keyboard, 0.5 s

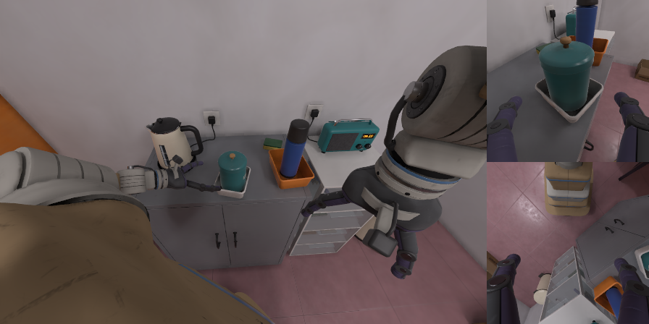R 174 293 125, 0 100 0, -75 0 66, 126, tips 0 -74 146, 0 74 147. L -129 477 428, 76 43 49, 54 0 -84, 126, tips 0 73 146, 0 -72 147. Camera 605, 0 69 72, 100 0 0

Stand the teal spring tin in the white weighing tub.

esc
